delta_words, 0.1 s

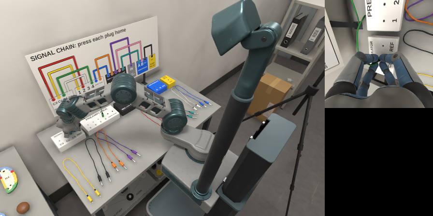R -451 872 704, -29 91 30, -5 30 -95, 10, tips 0 -14 158, 15 0 158, 0 14 158, -15 0 158. Base. Camera 965, 4 70 72, 100 -6 0

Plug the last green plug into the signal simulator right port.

R down 1 tipnear 1 close 10t500506500i494500500m500494500r506500500 B500500500
